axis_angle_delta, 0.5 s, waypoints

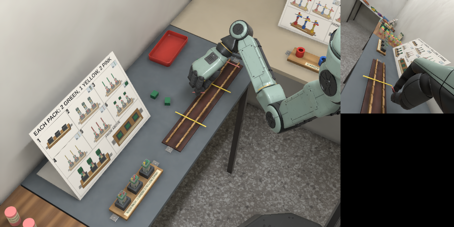R 534 -198 93, 18 17 -97, 47 85 24, 0, tips 19 46 148, 23 66 150, 8 53 83, -14 50 74. Base. Camera 132 928 1449, 26 -57 -78, -90 -43 1

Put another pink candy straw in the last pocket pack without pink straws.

position: 2.4 11.0 2.0; rotation: 0.45 0.83 -0.34 20.7; gripper: 0.0; thumb: 0.1 0.3 -0.1; index: 0.1 -0.4 -0.1; middle: 0.0 0.0 0.1; ring: 0.0 0.0 0.0
base: 0.0 0.0 0.0
